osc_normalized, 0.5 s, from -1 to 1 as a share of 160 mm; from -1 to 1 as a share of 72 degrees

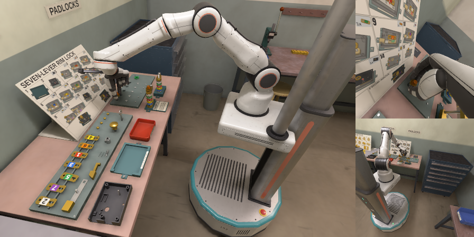R 752 163 871, 2 -3 -100, 45 -89 3, 19, tips 22 46 176, 34 86 177, 9 88 178, -15 61 80, -31 60 72. Base. Camera 148 850 1443, 26 -72 -65, -93 -36 3

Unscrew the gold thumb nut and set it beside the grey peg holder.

[0.016, 0.007, -0.087, 0.000, 0.000, 0.000, 0.93, 0.000, 0.000, 0.000, 0.000, 0.000, 0.000, 0.000, 0.000, 0.000, 0.000, 0.000, 0.000, 0.000, 0.000, 0.000, 0.000, 0.000, 0.000]
